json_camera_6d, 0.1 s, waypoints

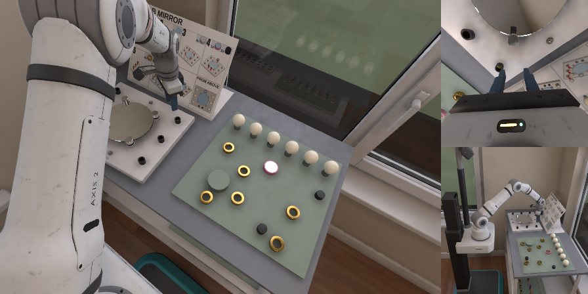R -172 -157 797, -9 55 83, -49 -75 44, 39. Base. Camera 671, 8 -56 -82
{"arm": {"position": [-0.172, -0.157, 0.797], "rotation": [-0.869, 0.367, -0.333, -0.488, -0.751, 0.445], "gripper": 0.039}, "base": [0.000, 0.000, 0.000]}

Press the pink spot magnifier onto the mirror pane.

{"arm": {"position": [-0.106, -0.121, 0.780], "rotation": [-0.869, 0.367, -0.333, -0.488, -0.748, 0.450], "gripper": 0.066}, "base": [0.000, 0.000, 0.000]}
